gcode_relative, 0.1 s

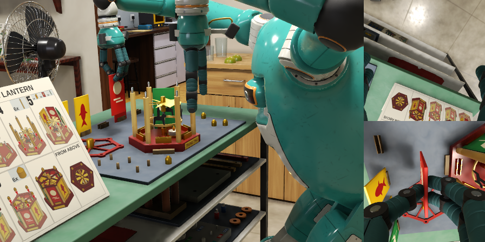R 549 -248 196, -6 3 -100, -86 50 7, 0, tips 0 -7 145, 12 9 146, -12 8 147. L 327 354 253, 0 1 -100, 11 99 1, 126, tips 0 75 145, 12 -74 147, -12 -74 147. Base. Camera 355 1257 445, 0 -97 -26, -100 1 -4

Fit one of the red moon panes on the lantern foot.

T1 G91 G1 X-13.8 Y13.9 Z-4.1 A0.0 B0.1 C-0.2 S0.0
